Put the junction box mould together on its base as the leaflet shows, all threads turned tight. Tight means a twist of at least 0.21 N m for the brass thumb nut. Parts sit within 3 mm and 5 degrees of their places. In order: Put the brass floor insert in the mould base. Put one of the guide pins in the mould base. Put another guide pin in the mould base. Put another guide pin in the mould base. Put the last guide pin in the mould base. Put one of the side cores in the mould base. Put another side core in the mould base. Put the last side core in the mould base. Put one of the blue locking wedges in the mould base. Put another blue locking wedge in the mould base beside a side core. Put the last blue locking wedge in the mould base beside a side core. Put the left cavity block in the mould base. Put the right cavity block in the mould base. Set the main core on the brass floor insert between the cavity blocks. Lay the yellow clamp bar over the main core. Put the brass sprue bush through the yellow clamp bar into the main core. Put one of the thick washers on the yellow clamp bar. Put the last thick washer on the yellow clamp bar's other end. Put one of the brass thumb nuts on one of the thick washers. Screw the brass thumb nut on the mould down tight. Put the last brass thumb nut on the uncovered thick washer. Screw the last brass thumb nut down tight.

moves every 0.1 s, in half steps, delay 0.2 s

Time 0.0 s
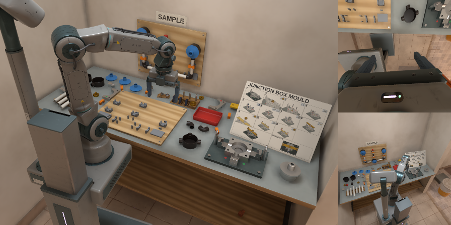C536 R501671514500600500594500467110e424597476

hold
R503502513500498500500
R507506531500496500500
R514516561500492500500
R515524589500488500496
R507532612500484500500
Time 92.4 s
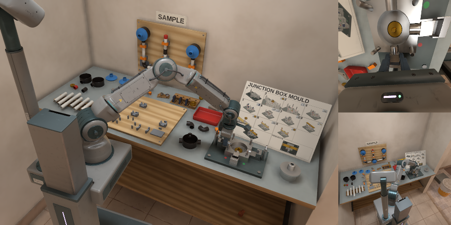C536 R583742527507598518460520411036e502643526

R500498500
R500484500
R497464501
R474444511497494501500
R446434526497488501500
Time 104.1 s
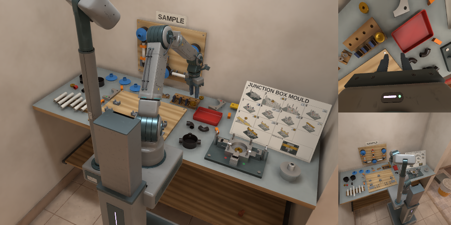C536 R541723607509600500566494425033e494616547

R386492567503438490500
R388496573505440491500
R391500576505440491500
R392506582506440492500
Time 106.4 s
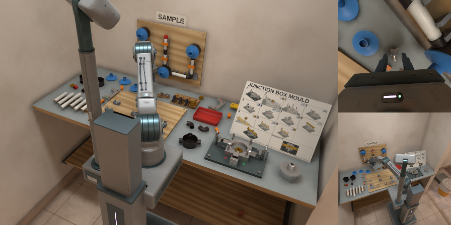C536 R480740668508595531590480539039e478646572

R501512503500502500500
R501512503500502500500
R502512501
R502512501500502500500
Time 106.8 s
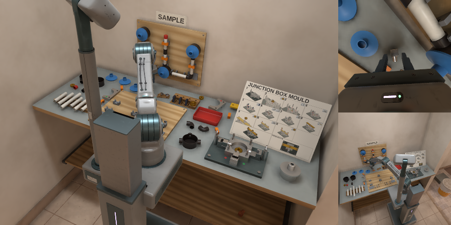C536 R480742669508595531590480538039e478647573

R501512503
R501512503500502500500
R501512503500502500500
R503512504
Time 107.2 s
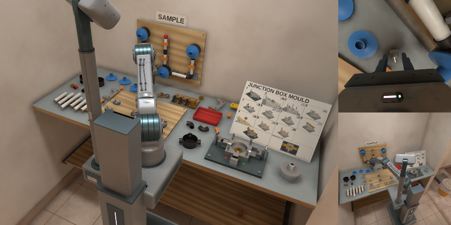C536 R480745669508595531591480537039e478649574

R503512504500502500500
R501510503
R501510503
R501512503
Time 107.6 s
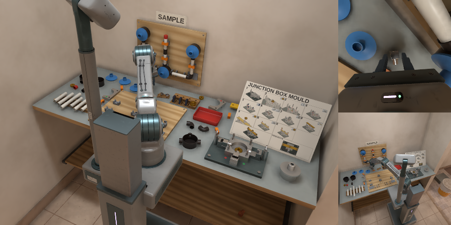C536 R481747670509595530591480536039e477651575

R503514504
R501512503
R501510503
R501510503
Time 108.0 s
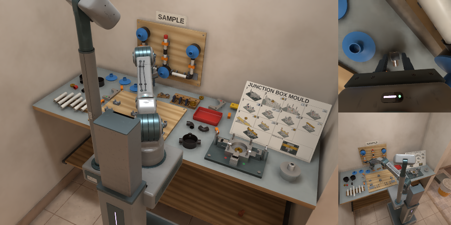C536 R481750671509595530591480536039e477653576

R501508503
hold
hold
R501500498500502500477
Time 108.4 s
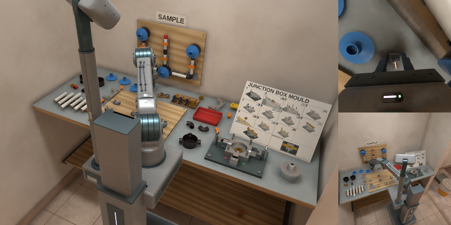C536 R481752671509595530591480536039e478655576

hold
R500500500500500500500
hold
hold
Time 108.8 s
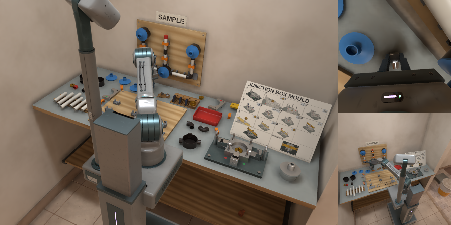C536 R481751671509595530592480535025e477655576

hold
R498482495
R497460487
R494428477
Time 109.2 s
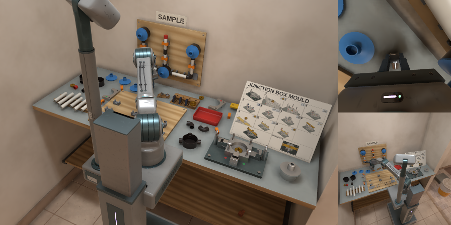C536 R481751671509595530591480536025e477654576

R489410465
R485402447500502500500
R488406428500506500500
R516428409499518502500
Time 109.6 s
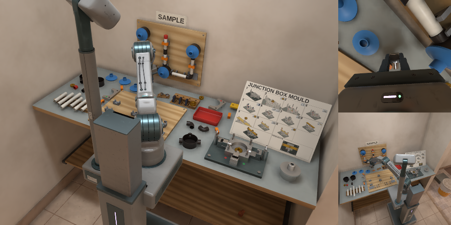C536 R479738666509595531591480535025e477644571

R551452398498532504500
R580476393498542504500
R592486397498546504500
R596492397498546504500
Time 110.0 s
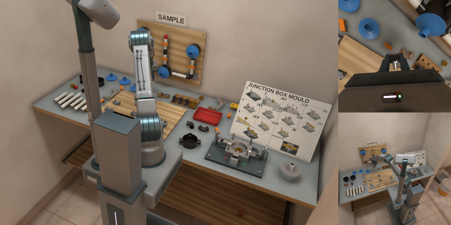C536 R486724645513595529597482518025e476622554

R599496400498548504500
R601498401498548504500
R600498403500548504500
R600498403501546503500
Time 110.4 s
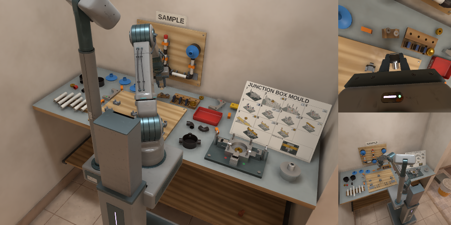C536 R505724624518596523598485486025e480613544

R600498403501546503500
R599500405501546503500e517482471
R599500405501548503500
R597498404501548503500
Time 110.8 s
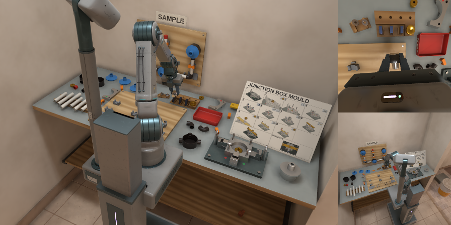C536 R525724604522596517588488455025e484608536

R598498402501548503500
R598498402501546503500
R597500404504546502500
R597498404504546502500
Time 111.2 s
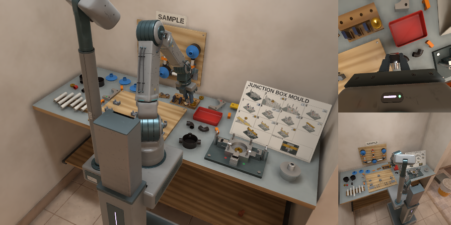C536 R541724587524596511572490431025e488606532

R597498404504548502500
R597500404502546501500
R597500404502546501500
R598500402502546501500
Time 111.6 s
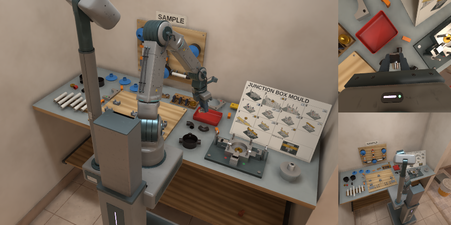C536 R561724568525597506546493412025e495605528

R598498402504548502500
R597498404504548500500
R597498404503546499500
R594500405503546499500
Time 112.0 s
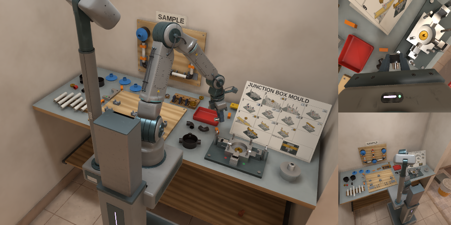C536 R582724545525597499511496401025e507606527

R596500406503546499500
R597500404504546497500
R593504406504546497500e570534509
R582522416504540497500e573540511
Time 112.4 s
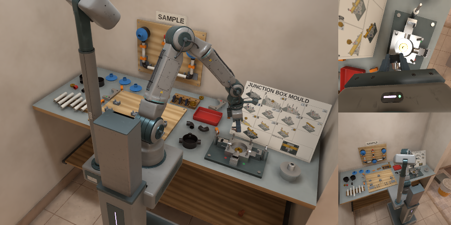C536 R601724526524597493479498402025e520611528

R565542435503532499500
R539552459501520498500
R516544481
R502524496
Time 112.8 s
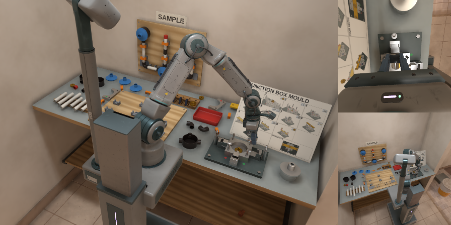C536 R615731512522597489457500410025e534619529

R499508502500500500500
hold
R500498500
hold
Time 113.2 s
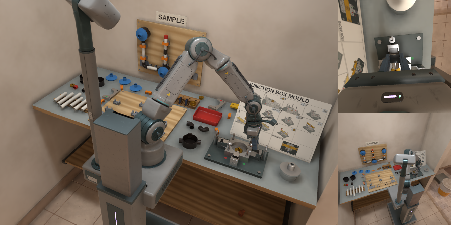C536 R615735511523597489456500410025e537621530

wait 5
R499500502499500502500
R501504503493500505500
R500506504489500508500
R499508506486502509500
R501506503492502507500
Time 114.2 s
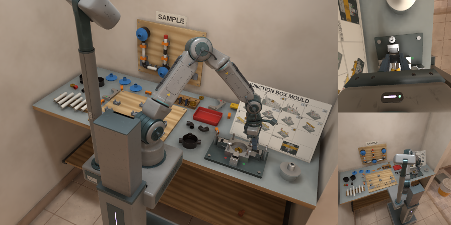C536 R615735511521597486456496410025e537623533

R500508500
R501510498
R498512499
R499512502
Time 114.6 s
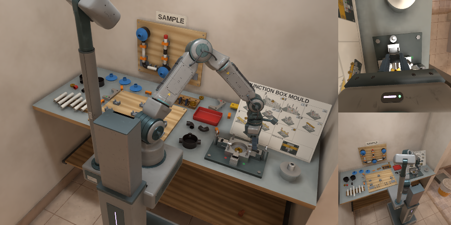C536 R615737512516597482456490411025e538626536

R500510500
R500510500
R498510499
R499512502
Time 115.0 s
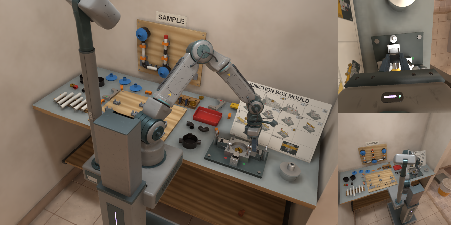C536 R615739512517597482456491411025e539627536

R497512501
R497510501
R497510501
R497512501
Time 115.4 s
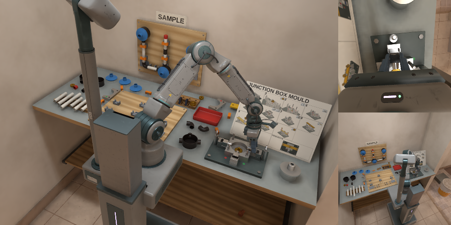C536 R615742512517597482456491411025e540628536

R500500500
hold
R497498501
hold
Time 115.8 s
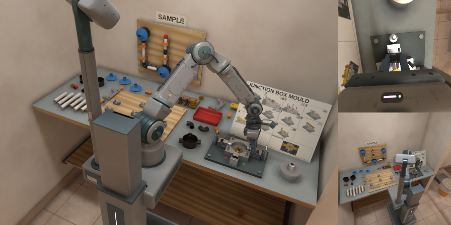C536 R615742512516597481456490411025e540628537

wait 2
R497500501
R497504501
R496508500
R496514500
R496516500
R500500500500500500500
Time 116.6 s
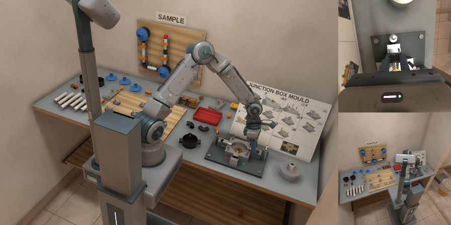C536 R615742512517597481456491411025e540628537

hold
hold
R497498501
hold
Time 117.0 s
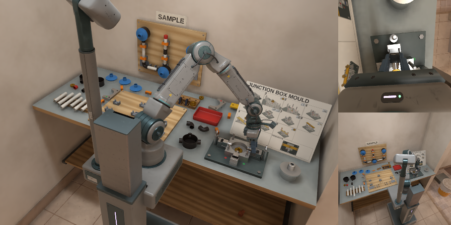C536 R615742512517597481456491411025e540628537

hold
R497498501
R497500501
R497504501
R497506501
R497508501
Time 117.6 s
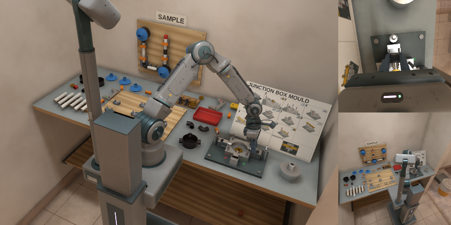C536 R615742512518597481456491411025e540628537

R497506501
R497506501
hold
R496502503
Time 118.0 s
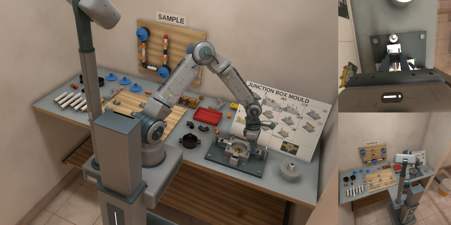C536 R615744512518597481456491411025e541629537

R496502503
R496504503
hold
R497506501501500503500
hold
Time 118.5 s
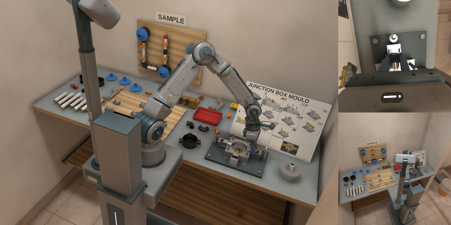C536 R615744512518597481456491411025e541629537

R496506503
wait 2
R497504501
R497504501501502503500
hold
R496506503
hold
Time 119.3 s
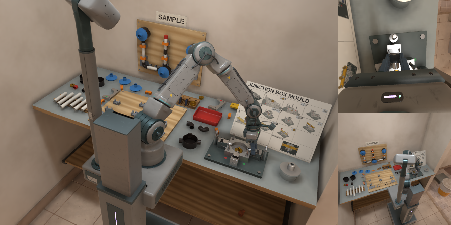C536 R615744512518597481456491411025e541629537

R498504504
hold
R499506502
R498506499
R497504501
R496504500
hold
R495506502
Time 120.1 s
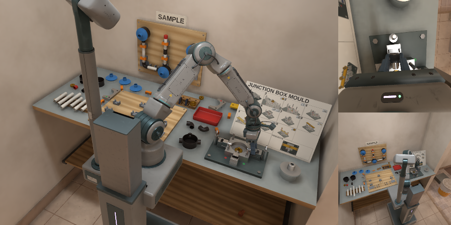C536 R615744512517597481455491411025e541629537

R493506501
R492506503
R493504505
hold
R495506506
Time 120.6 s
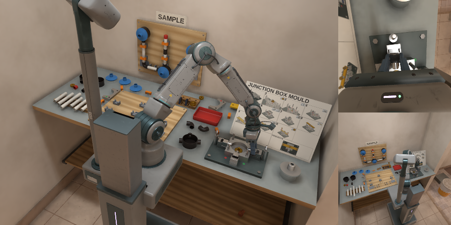C536 R615744512518597481455491411025e541629537

hold
R496506507
hold
R498506508
R501506507
R500506504
hold
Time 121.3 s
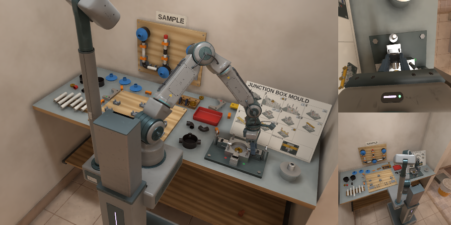C536 R615744512517597481455490411025e541629537

R503504504
hold
R502506501
R500506500
R500504500
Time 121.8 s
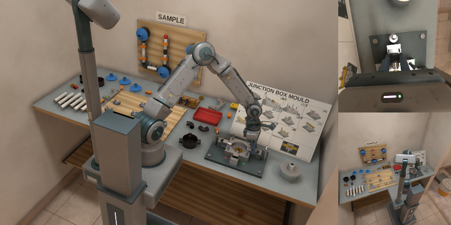C536 R615744512517597481455490411025e541629537

R498504499
R497504496
R495504497
hold
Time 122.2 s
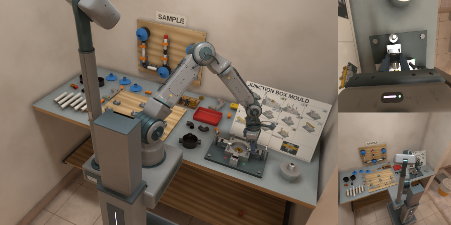C536 R615744512517597482455491411025e541629537

R493506496
R492506498
R490506502
hold
R490504502
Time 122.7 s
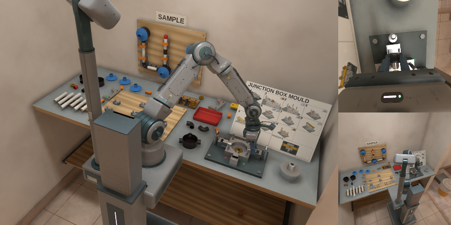C536 R615744512518597482456491411025e541628536

R489506503
R488506505
R489506508
hold
R494506508500498504500
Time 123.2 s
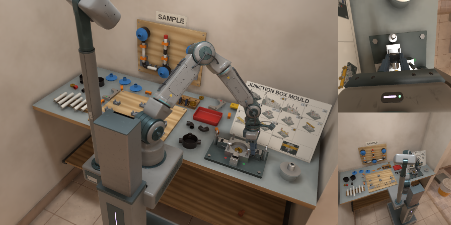C536 R615744512519596481456491411025e541628537

R496506507500496504500
R497506505
R501506503503496504500
R502506501
R502506496501500503500
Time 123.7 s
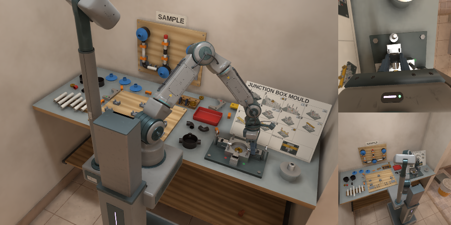C536 R615744512518596481457490410025e541629537

hold
R502504496500504500500
hold
R503504499
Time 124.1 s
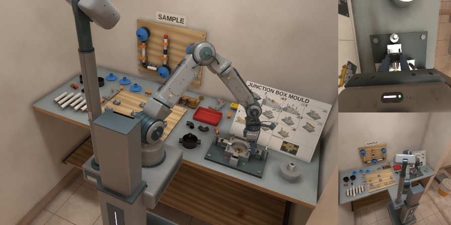C536 R615744512518597482458491410025e541629536

R504504500
hold
R505506498
R504504500
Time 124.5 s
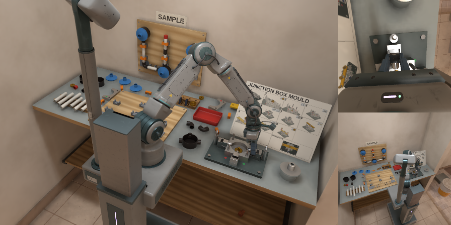C536 R616744512517597482457491410025e542629536

R507504499
hold
R510504498
R511504497
R512504495
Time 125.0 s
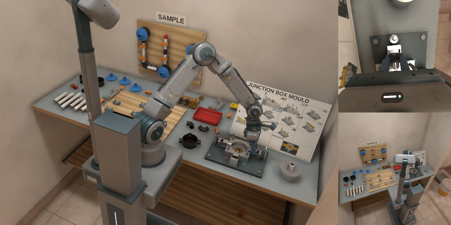C536 R616744512517597482457491410025e542629536

R509506496500500500500
R505506496
R502506496
R503500499500500500500
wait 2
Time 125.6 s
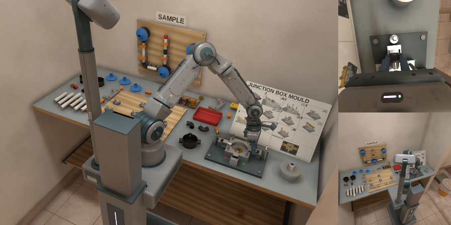C536 R616744512517597482457491410025e542629536

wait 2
R502500501
R499500502
R497500501
hold
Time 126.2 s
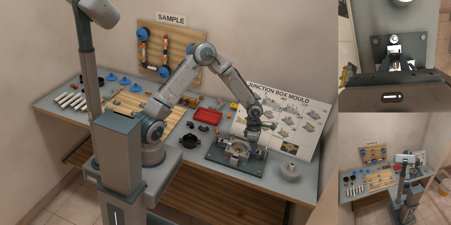C536 R616744512517597482457491410025e542629536

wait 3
R499500502
R496500503
hold
hold
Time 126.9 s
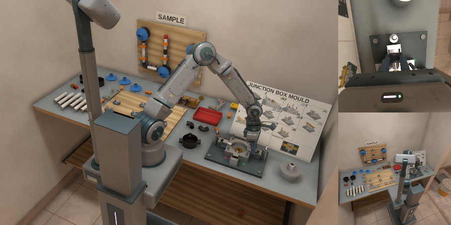C536 R615744512517597482457491410025e542629536

R496502503499500502510
R496502503499500502508
hold
R500498496
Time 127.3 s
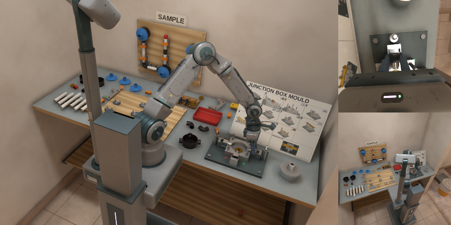C536 R615744513516597482457490410035e541629537

R500490496
R501472498
R497448505
R492424512502496501500
